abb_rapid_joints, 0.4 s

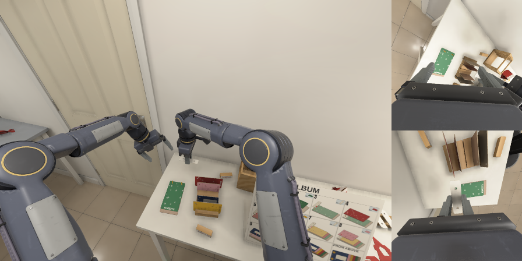R joints -25 54 9 62 -25 77 -36, 545 37 230, 0 -1 -100, -97 25 0, 23. L joints 20 38 31 77 -17 63 -155, 571 173 242, 11 -42 -90, 23 -87 43, 108. Torso joints 567. Base. Camera 61 4 774, 79 0 -61, 0 -100 0
T_ROB_R: MoveAbsJ [-25.3,54.0,9.1,61.6,-25.3,77.1,-35.6], vmax, fine, tool0;
T_ROB_R: g_MoveTo 22.8;
T_ROB_L: MoveAbsJ [19.8,38.2,31.2,77.2,-16.6,62.7,-155.1], vmax, fine, tool0;
T_ROB_L: g_MoveTo 108.3;
Set_torso [566.9];
Set_base [0.0,0.0,0.0];

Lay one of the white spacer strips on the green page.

T_ROB_R: MoveAbsJ [-24.9,53.7,9.2,62.0,-25.3,76.8,-35.8], vmax, fine, tool0;
T_ROB_R: g_MoveTo 12.8;
T_ROB_L: MoveAbsJ [19.4,38.2,31.1,77.2,-16.8,62.6,-154.7], vmax, fine, tool0;
Set_base [-2.8,71.4,4.0];
